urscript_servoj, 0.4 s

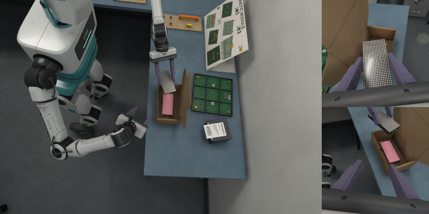R joints 29 45 -7 108 -90 94 -41, 464 -205 192, 19 68 -71, 96 -27 0, 71. L joints 108 36 -120 106 -93 25 17, 537 12 169, 37 -58 -72, -84 -54 0, 63. Torso joints 370. Base. Camera 506 -547 1259, 3 35 -94, 96 24 12
servoj([0.5096, 0.7827, -0.1236, 1.8822, -1.5735, 1.6333, -0.7107]) # right
rq_move(114) # right
servoj([1.8786, 0.6196, -2.0871, 1.8474, -1.6246, 0.4375, 0.2953]) # left
rq_move(129) # left
set_torso([0.370])
set_base([0.000, 0.000, 0.0000])

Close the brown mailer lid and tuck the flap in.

servoj([0.5095, 0.7823, -0.1236, 1.8816, -1.5723, 1.6337, -0.7120]) # right
servoj([1.6073, 0.4528, -1.8578, 1.4958, -1.2052, 0.5680, -0.4382]) # left
rq_move(146) # left
set_base([0.000, 0.000, 0.0001])
